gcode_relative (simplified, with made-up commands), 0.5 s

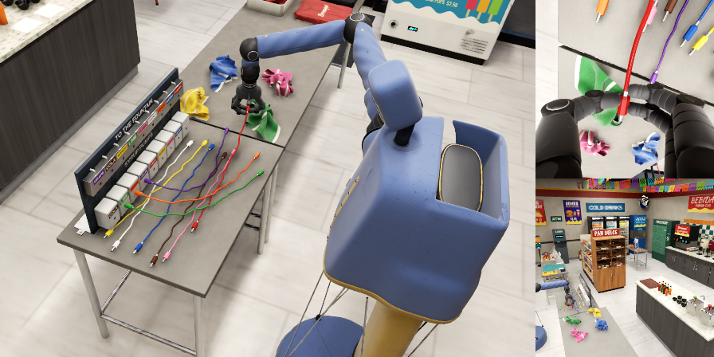R 687 -641 160, 6 -19 -98, 96 28 1, 8, tips 0 -17 157, 15 13 159, -15 14 160. Base. Camera 151 1082 1547, 16 -69 -71, -95 -30 8

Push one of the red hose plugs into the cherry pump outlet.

G91 G1 X67.8 Y-81.8 Z143.3 A-11.5 B-3.3 C14.9 S0.0
